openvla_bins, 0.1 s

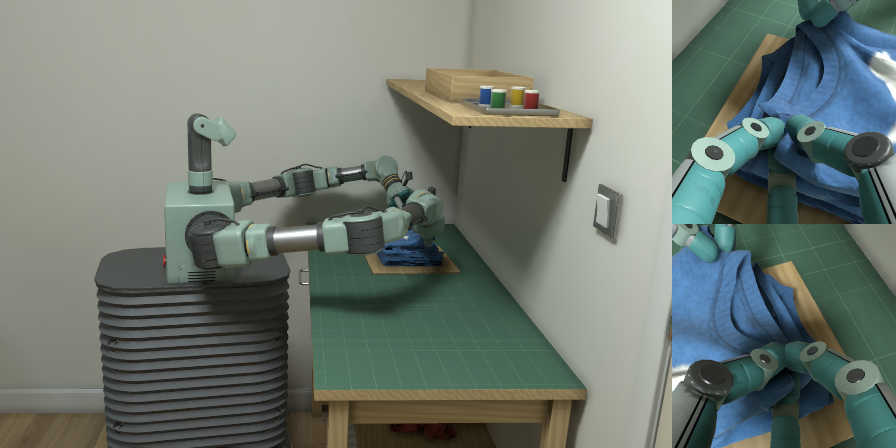R 278 28 1968, 20 31 93, 75 56 -34, 1, tips 0 -5 148, 5 4 148, -11 8 148. L 248 -8 2091, 38 74 -56, -63 -24 -74, 0, tips 0 10 148, 5 -4 149, -5 -5 148. Base. Camera 672, 3 -96 -28

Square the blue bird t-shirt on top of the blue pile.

131 128 128 128 128 128 29 128 128 128 128 128 128 128 128 128 130 128 128 128 128 128 32 128 128 128 128 128 128 128 128 128 128 128 128
